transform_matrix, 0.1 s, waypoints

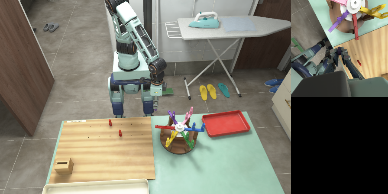R 372 156 192, 1 -1 -100, 99 -13 1, 11. Base. Camera 1163 82 1131, -67 1 -74, 4 100 -2
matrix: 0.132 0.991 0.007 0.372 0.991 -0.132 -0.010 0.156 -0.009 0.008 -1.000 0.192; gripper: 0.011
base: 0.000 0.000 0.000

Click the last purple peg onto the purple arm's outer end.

matrix: 0.154 0.988 0.008 0.372 0.988 -0.154 -0.002 0.215 -0.001 0.009 -1.000 0.186; gripper: 0.000
